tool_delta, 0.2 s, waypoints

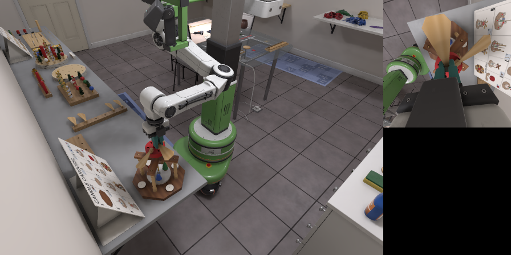R -136 680 676, -1 100 0, -80 -1 -61, 12. Base. Camera 1718, 0 66 75, 100 -1 0

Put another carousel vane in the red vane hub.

R500500505500500500488 B500500500
